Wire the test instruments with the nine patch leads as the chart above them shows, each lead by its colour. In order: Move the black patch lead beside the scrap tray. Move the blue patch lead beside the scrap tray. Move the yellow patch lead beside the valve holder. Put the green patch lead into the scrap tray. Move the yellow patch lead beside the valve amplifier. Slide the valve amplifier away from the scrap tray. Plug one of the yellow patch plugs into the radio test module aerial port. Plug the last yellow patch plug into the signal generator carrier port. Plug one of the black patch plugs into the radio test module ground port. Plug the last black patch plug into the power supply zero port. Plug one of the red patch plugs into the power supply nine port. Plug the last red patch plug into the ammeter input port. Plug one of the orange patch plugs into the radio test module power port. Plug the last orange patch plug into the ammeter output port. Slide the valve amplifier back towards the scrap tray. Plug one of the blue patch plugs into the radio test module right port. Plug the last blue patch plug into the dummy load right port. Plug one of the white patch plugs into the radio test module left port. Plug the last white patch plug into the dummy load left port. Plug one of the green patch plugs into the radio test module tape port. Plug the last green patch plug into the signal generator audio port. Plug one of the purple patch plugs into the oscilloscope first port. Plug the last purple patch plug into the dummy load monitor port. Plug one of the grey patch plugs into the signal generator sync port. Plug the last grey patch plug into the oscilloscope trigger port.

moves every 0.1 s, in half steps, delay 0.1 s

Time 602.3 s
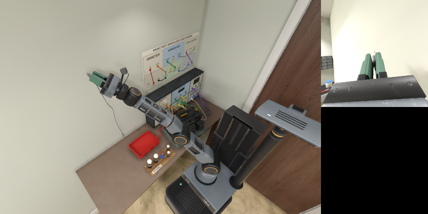C543 R427593400418443501508491599010e532675386

hold
hold
hold
hold
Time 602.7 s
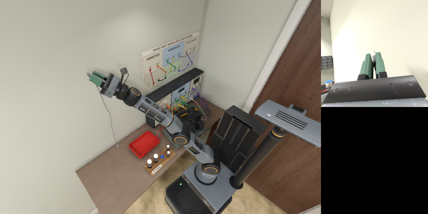C543 R427593400418443501508491599010e532675386

hold
hold
hold
hold
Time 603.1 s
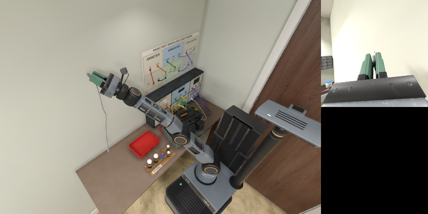C543 R427593400418443501508491599010e532675386

hold
hold
hold
hold
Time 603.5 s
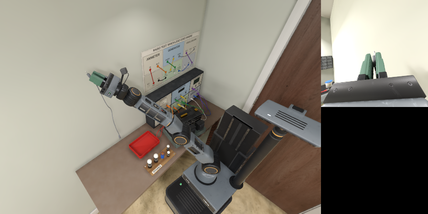C543 R427593400418443501508491599010e532675386

hold
hold
hold
hold
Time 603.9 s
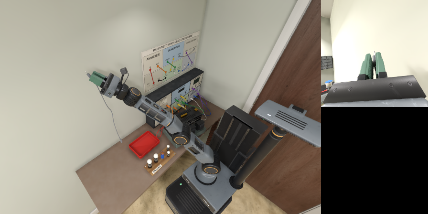C543 R427593400418443501508491599010e532675386

hold
hold
hold
hold
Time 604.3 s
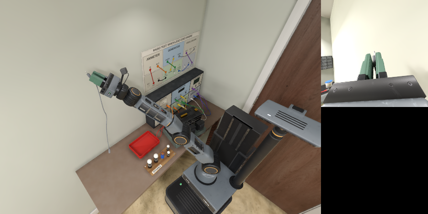C543 R427593400418443501508491599010e532675386

hold
hold
hold
hold
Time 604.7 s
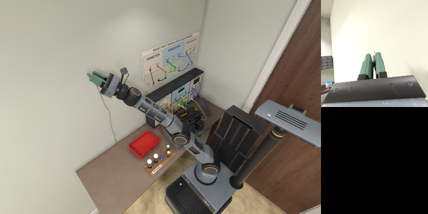C543 R427593400418443501508491599010e532675386

hold
hold
hold
hold
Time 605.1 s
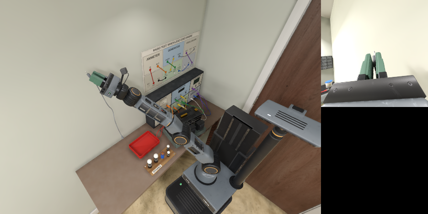C543 R427593400418443501508491599010e532675386

hold
hold
hold
hold
